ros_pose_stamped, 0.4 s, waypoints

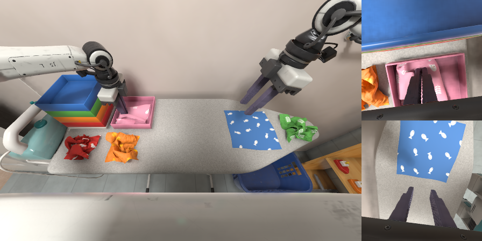R 430 -235 1024, 0 20 -98, -100 -1 -1, 40. L 491 261 910, 0 9 -100, 100 0 0, 4. Base. Head 0 55. Camera 142 0 1345, 57 0 -82, 0 -100 0
right_pose: {position: {x: 0.4295, y: -0.2352, z: 1.0240}, orientation: {x: -0.705, y: 0.701, z: 0.071, w: 0.074}}
right_gripper: {position: 0.0403}
left_pose: {position: {x: 0.4909, y: 0.2608, z: 0.9103}, orientation: {x: -0.705, y: -0.708, z: -0.033, w: 0.031}}
left_gripper: {position: 0.0040}
base: {forward: 0.0000, left: 0.0000, turn_left: 0.000}
head: {pan: 0.001, tilt: 0.959}

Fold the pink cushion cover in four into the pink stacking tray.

right_pose: {position: {x: 0.4298, y: -0.2352, z: 1.0239}, orientation: {x: -0.705, y: 0.701, z: 0.071, w: 0.074}}
left_pose: {position: {x: 0.5110, y: 0.2607, z: 0.9077}, orientation: {x: -0.705, y: -0.708, z: -0.031, w: 0.034}}
left_gripper: {position: 0.0070}
base: {forward: -0.0001, left: 0.0001, turn_left: 0.000}
head: {pan: -0.001, tilt: 0.958}
